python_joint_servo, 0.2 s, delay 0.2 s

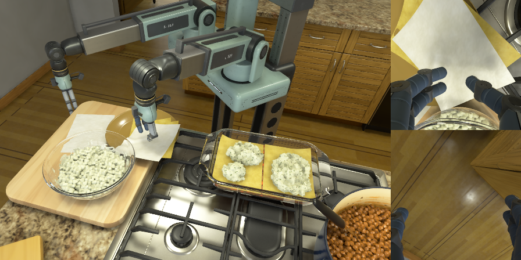R joints 0 86 214 0 -86 -90, 682 -170 896, 0 0 -100, 0 100 0, 126, tips 0 -75 146, 12 74 147, -12 74 147. L joints 20 101 94 8 -105 -106, 520 308 1043, -2 -14 -99, -5 99 -14, 25, tips 0 22 146, 12 -20 146, -12 -20 147. Torso joints 677. Camera 767 990 1714, -40 -62 -67, -86 50 4
right.servo_j([0.000, 1.498, 0.214, 0.000, -1.498, -1.571])
right.gripper.move(0.126)
right.move_thumb(0.000, -0.075, 0.146)
right.move_index(0.012, 0.074, 0.147)
right.move_middle(-0.012, 0.074, 0.147)
left.servo_j([0.349, 1.764, 0.094, 0.134, -1.828, -1.845])
left.gripper.move(0.025)
left.move_thumb(0.000, 0.022, 0.146)
left.move_index(0.012, -0.020, 0.146)
left.move_middle(-0.012, -0.020, 0.147)
torso.move(0.677)

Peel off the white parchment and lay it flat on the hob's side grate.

left.servo_j([0.513, 1.737, 0.152, 0.294, -1.935, -2.140])
left.move_index(0.012, -0.021, 0.147)
left.move_middle(-0.012, -0.021, 0.147)
